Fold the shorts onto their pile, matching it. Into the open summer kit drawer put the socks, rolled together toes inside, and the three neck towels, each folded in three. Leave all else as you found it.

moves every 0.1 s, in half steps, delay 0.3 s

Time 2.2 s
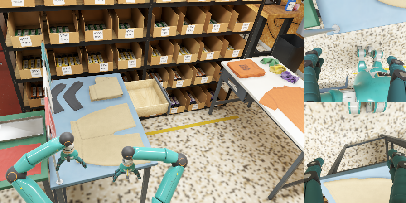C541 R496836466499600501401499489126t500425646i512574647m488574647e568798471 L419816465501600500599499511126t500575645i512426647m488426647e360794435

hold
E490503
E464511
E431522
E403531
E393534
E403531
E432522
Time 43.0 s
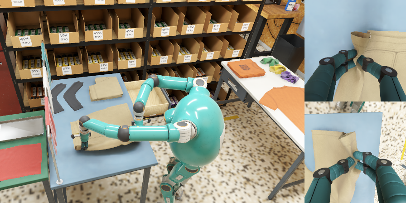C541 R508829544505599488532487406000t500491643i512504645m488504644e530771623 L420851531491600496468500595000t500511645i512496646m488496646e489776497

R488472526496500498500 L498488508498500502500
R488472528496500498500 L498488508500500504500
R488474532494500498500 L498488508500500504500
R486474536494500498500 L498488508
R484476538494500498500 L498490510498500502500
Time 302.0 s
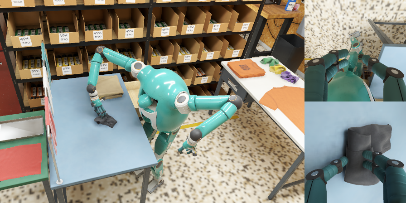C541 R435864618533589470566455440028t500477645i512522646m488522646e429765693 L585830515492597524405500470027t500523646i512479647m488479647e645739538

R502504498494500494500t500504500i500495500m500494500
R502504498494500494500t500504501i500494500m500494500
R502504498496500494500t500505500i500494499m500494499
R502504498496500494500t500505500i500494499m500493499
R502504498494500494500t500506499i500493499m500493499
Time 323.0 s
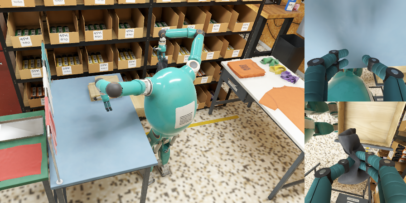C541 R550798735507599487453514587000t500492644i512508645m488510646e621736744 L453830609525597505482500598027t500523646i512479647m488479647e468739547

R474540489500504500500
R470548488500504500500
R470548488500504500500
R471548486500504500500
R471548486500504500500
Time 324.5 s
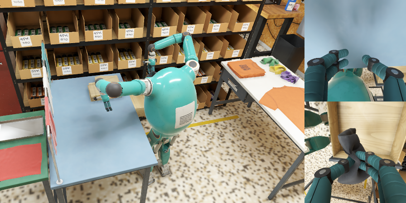C541 R530831727506599487461515591000t500492644i512508645m488510646e595748750 L453830609525597505482500598027t500523646i512479647m488479647e468739547

R486554492500504500500e473524502
R486554492500504500500e472524499
R485554489499504502500e474528500
R486554492499504502500
R487556490500504500500
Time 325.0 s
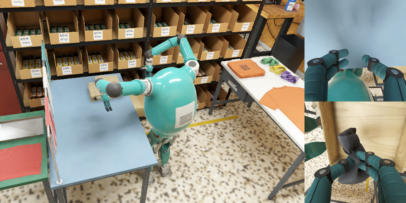C541 R525846724506599487465514592000t500492644i512508645m488510646e587755751 L453830609525597505482500598027t500523646i512479647m488479647e468739547

R484552491502504501500
R492554488500504500500
R498554484498502499500
R503554482496500498500
R505548483494500500500
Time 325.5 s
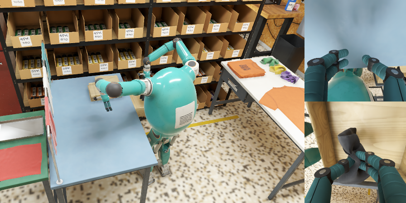C541 R522861722505599486468514594000t500492644i512508645m488510646e580765750 L453830609525597505482500598027t500523646i512479647m488479647e468739547

R505530489
hold
hold
hold
hold
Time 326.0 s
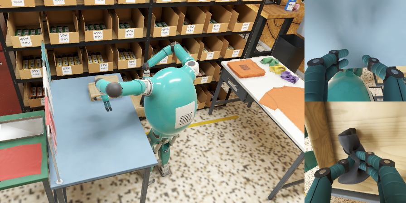C541 R522870718506598483468518593000t500492644i512508645m488510646e578772750 L453830609525597505482500598027t500523646i512479647m488479647e468739547

hold
R501506492498502499500
R503512486496502498500e491504496
R505516483496500498500e491506496
R504514484496500498500
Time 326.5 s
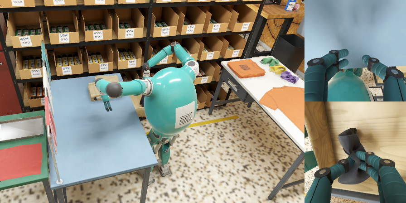C541 R522871718506598483468518593000t500492644i512508645m488510646e578773750 L453830609525597505482500598027t500523646i512479647m488479647e468739547

R507514483496500498500
R507514483496500498500
R505514483494500498500
R505514483
R505514483496500498500
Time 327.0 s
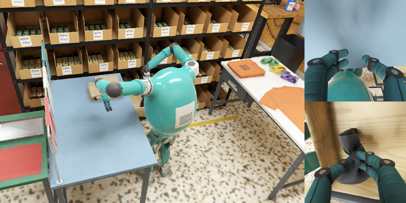C541 R524874714507598480468521592000t500491644i512508645m488510646e576774750 L453830609525597505482500598027t500523646i512479647m488479647e468739547

R507514483496500498500
R506514485494500498500
R507514483494500498500
R505516483494502498500
R505514483493502497500
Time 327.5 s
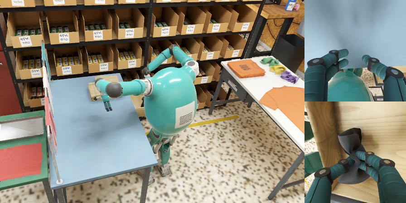C541 R526879709509596475469526591000t500491644i512508645m488510646e575779749 L453830609525597505482500598027t500523646i512479647m488479647e468739547

R506514485491500496500
R506514485490500498500
R504514484490500498500
R505514483493500497500
R507516483493500497500
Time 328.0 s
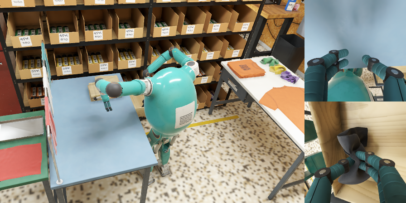C541 R527883704511594468469534589000t500491644i512508645m488510646e576784749 L453830609525597505482500598027t500523646i512479647m488479647e468739547

R507516483491500496500
R504514484491500496500
R504514484491500496500
R507514483490502498500
R506514485492502499500
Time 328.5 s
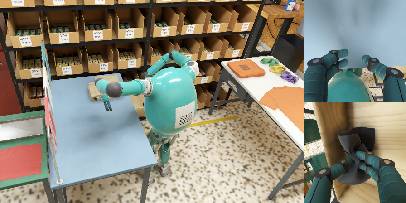C541 R529887699514591461471541586000t500491644i512508645m488509646e576790748 L453830609525597505482500598027t500523646i512479647m488479647e468739547

R503508493496500498500
R500502496
hold
hold
hold
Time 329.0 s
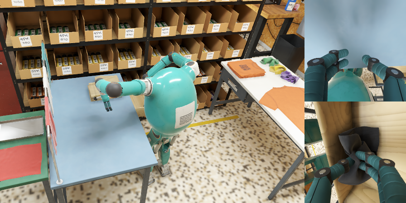C541 R530889696515589456471546584000t500491644i512508645m488509646e576794747 L453830609525597505482500598027t500523646i512479647m488479647e468739547

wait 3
R500506506490500498500
R497512514481500494500
R496516516477500493500
R492514514479500494500
R495514513480500492500
R497514514481500492500
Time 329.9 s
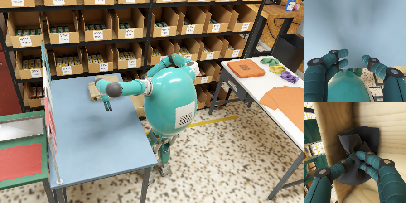C541 R529891698518584448473555579000t500491644i512508645m488509646e578800746 L453830609525597505482500598027t500523646i512479647m488479647e468739547

R495514511483500495500
R496514509486500497500
R496514509489500495500
R496514509489500495500
R497514507489500495500
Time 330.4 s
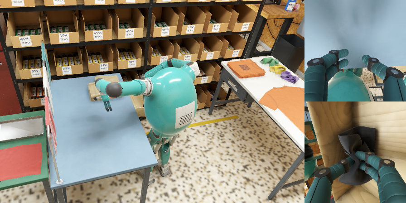C541 R528894701522572434476569568000t500491644i512508645m488509646e576809741 L453830609525597505482500598027t500523646i512479647m488479647e468739547

R497514507489500495500
R496514509489500495500
R497514507489500495500
hold
R500502500498500499500
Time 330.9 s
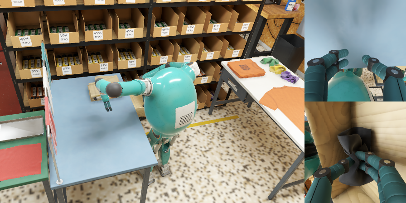C541 R528898703525564427479577560000t500491644i512508645m488509646e571816735 L453830609525597505482500598027t500523646i512479647m488479647e468739547

hold
hold
R498504504498500499500
R497506507
R496506509496500498500
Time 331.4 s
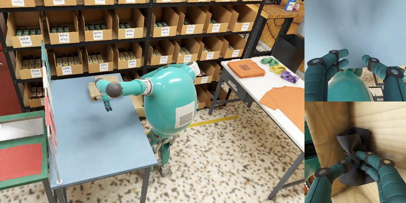C541 R527899703526560425480580557000t500491644i512508645m488509646e569818732 L453830609525597505482500598027t500523646i512479647m488479647e468739547

R496504509
R495506507498500499500
R496504509498500499500
hold
hold
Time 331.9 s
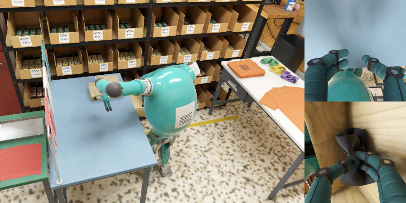C541 R527900706527558423481581555000t500491644i512508645m488509646e565821728 L453830609525597505482500598027t500523646i512479647m488479647e468739547

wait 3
Rt500519490i500487494m500485493
R499498502t500505496i500498498m500496497
R499496502t500491501i500509501m500508501
R499496502t500487501i500513501m500512501
R499496502t500487501i500513501m500513501
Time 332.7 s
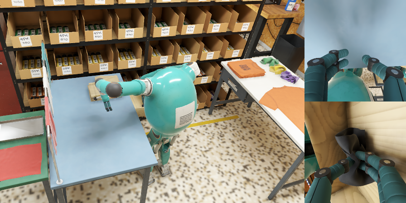C541 R526900706527557423481582554001t500491644i512508645m488509646e564821726 L453830609525597505482500598027t500523646i512479647m488479647e468739547

R499496502499500502500t500491501i500508501m500508501
R499496502t500497500i500503500m500503500
R499496502
Rt500503499i500498499m500498499
Rt500507498i500495499m500495499
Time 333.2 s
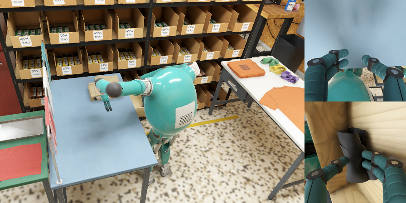C541 R526899707527557423481582554028t500477645i512522646m488522647e565821727 L453830609525597505482500598027t500523646i512479647m488479647e468739547

Rt500502500i500499500m500498500
Rt500505499i500496499m500496499
Rt500497502i500502501m500502501
Rt500497501
Ri500503501
R496500509502500501500
R494498519506500500500
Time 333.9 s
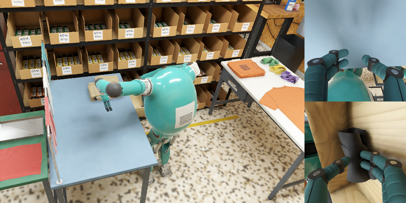C541 R526899707527557423481582554021t500481645i512519646m488519646e565820728 L453830609525597505482500598027t500523646i512479647m488479647e468739547

R493496523510502502500
R493498523510500502500
R493496523509500504500
R492494519511500505500e507476525
R494494519514500503500
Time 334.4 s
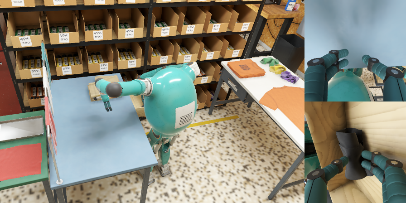C541 R525899710526561425480579558026t500478645i512521646m488520647e565819728 L453830609525597505482500598027t500523646i512479647m488479647e468739547

R495494517514500503500
R496484516515500506500
R502474512517500507500
R503470508517500507500
R504470506515500506500
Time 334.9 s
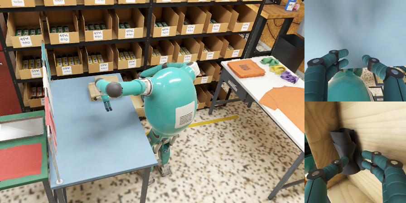C541 R523897716523571433477571567026t500478645i512521646m488520647e568812736 L453830609525597505482500598027t500523646i512479647m488479647e468739547

R504468506516500504500
R501466507516500504500
R501468507515500506500e516450524
R503470508517502507500e515450521
R510468508515502506500
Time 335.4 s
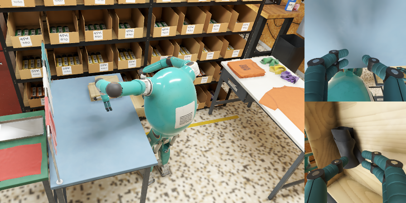C541 R524890718520580444474560576026t500478645i512521646m488520647e574802744 L453830609525597505482500598027t500523646i512479647m488479647e468739547

R519466508513500505500
R523468507514500503500
R523466507516500504500
R520466508516500504500
R520466508513500505500
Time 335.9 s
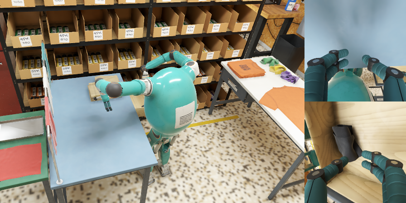C541 R526881721514589457471545584026t500478645i512521646m488520647e581787750 L453830609525597505482500598027t500523646i512479647m488479647e468739547

R521466506513498505500
R523468507514498503500
R522468509514500503500
R522468509516500504500e523454503
R523466507515500506500e522454500
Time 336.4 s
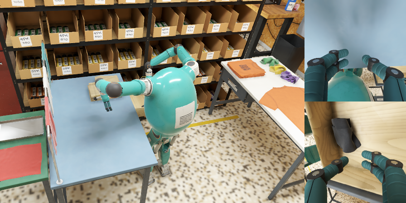C541 R532872723510595470469531590026t500478645i512521646m488520647e588775753 L453830609525597505482500598027t500523646i512479647m488479647e468739547

R521468506513500505500
R513480505507500503500
hold
R500500500
hold
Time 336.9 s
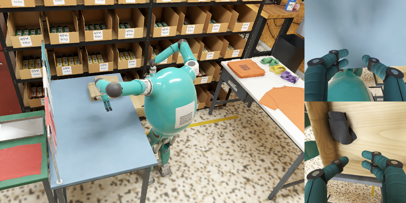C541 R537864725506598482468519593026t500478645i512521646m488520647e594765754 L453830609525597505482500598027t500523646i512479647m488479647e468739547

R502498501t500497500i500503500m500504500
R515480517506490502500t500491500i500509500m500510500
R529460534511478505500m500509500
R537452541513472505500
R537452541513472505500
R537450541512472507500
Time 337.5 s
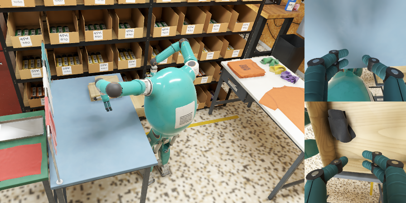C541 R540860728505599486463515592035t500473646i512525647m488526647e599761754 L453830609525597505482500598027t500523646i512479647m488479647e468739547

R537450541512470507500
R535456540508470507500e562470486
R533464541503472510500
R530470543497472512500
R528470542495472513500
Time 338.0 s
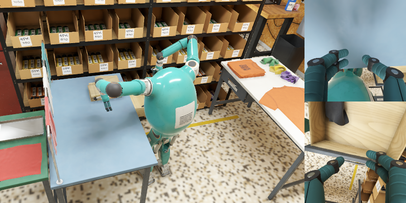C541 R550847740500600499439501579044t500469645i512530646m488530647e616752751 L453830609525597505482500598027t500523646i512479647m488479647e468739547

R530472543494470515500
R528472542494470515500
R527474544495470513500
R527474544495472513500
R528472542494472515500
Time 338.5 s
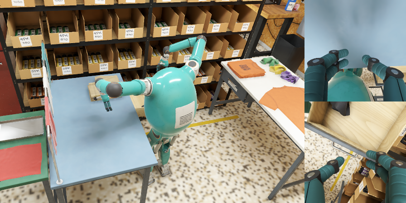C541 R557839750490599495422496562044t500469645i512530646m488530647e631751747 L453830609525597505482500598027t500523646i512479647m488479647e468739547

R528472542494470515500
R527472544495470513500
R528474542495472513500
R517484527496482509500
R507494509498492504500
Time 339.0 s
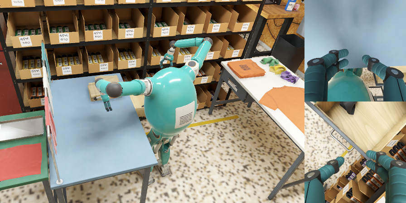C541 R565831762479597485408486537044t500469645i512530646m488530647e643752742 L453830609525597505482500598027t500523646i512479647m488479647e468739547

hold
hold
hold
B500500503
B501500510
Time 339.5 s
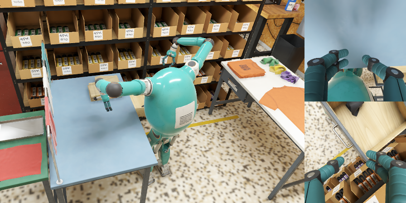C541 R569828767476595480405482527044t500469645i512530646m488530647e645753741 L453830609525597505482500598027t500523646i512479647m488479647e468739547

B502501519
B502501527
B502502534
R500500500 B503502541
B504502548
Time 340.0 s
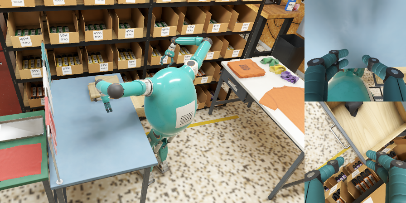C541 R561828767477595479404482522044t500469645i512530646m488530647e638753746 L454830604525597506477500597027t500523646i512479647m488479647e472739542

B504502554
B504503560
B505503566
B506503570
B506503574
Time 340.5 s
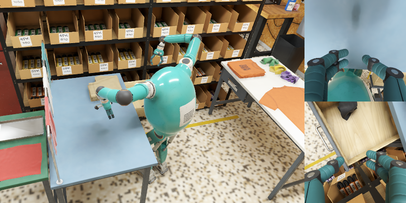C541 R537828766481595475402482507044t500469645i512530646m488530647e620753756 L458830587523597510462500592027t500523646i512479647m488479647e484739531

B506504578
B506504581
B506504582
B506504583
B506504584
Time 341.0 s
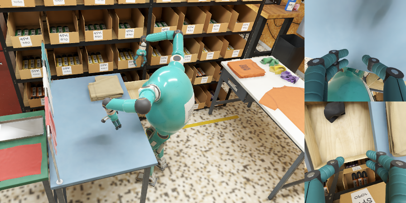C541 R494828754490595471404482476044t500469645i512530646m488530647e573753770 L473830559519597517435500576027t500523646i512479647m488479647e518739513

B506504583
B506504582
B506504580
B505503577
B505503574
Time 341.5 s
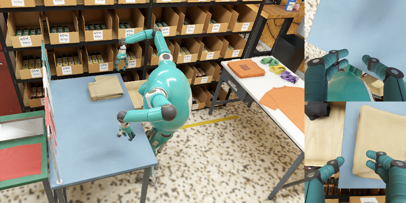C541 R460828731498595469415482451044t500469645i512530646m488530647e535753769 L494830539514597521417500555027t500523646i512479647m488479647e546739507

B505503570
B505503565
B505503559
B504502553
R500500500 B503502547
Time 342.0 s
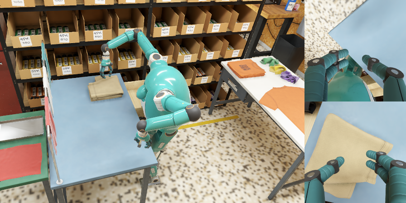C541 R432828698508595470434482427044t500469645i512530646m488530647e488753754 L522830524507597525404500528027t500523646i512479647m488479647e585739510

B503502540
B503502532
B502501525
B501500517
B501500509
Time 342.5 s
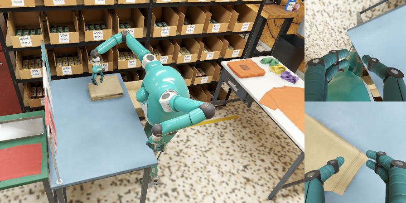C541 R421828676512595472447482417044t500469645i512530646m488530647e467753741 L539830520503597525401500511027t500523646i512479647m488479647e603739516

hold
hold
hold
hold
E500498
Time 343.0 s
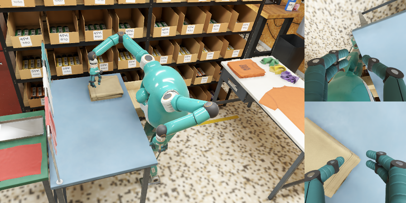C541 R419828671513595472449482416044t500469645i512530646m488530647e463753738 L542830519502597525400500508027t500523646i512479647m488479647e606739518

E499483
E498455
E497421
E496391
E495372
E495368
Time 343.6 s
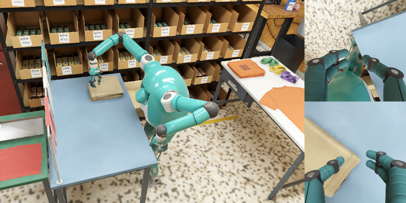C541 R419828671513595472449482416044t500469645i512530646m488530647e463753738 L542830519502597525400500508027t500523646i512479647m488479647e606739518

E495379
E496405
E498440
hold
hold
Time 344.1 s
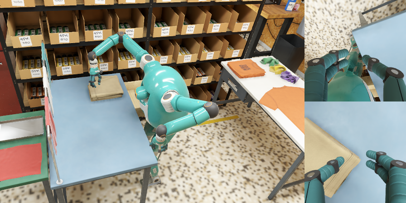C541 R419828671513595472449482416044t500469645i512530646m488530647e463753738 L542830519502597525400500508027t500523646i512479647m488479647e606739518

hold
hold
hold
hold
R487496493497494510500 L465498509510490505500t500503500i500497500m500497500
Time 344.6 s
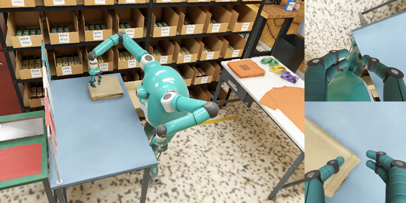C541 R419828671513595472449482416044t500469645i512530646m488530647e463753738 L542830519502597525400500508027t500523646i512479647m488479647e606739518

R473494487496490518500 L430496517517482510500t500508500i500491500m500491500
R469494483496488522500 L416494518521478512500t500508500i500492500
R467492483494486522500 L416494518521478514500m500494500
R469492485494486522500 L416494520521478514500
R469492487494488522500 L418496522521478514500
R469494485494488522500 L418496520521478514500
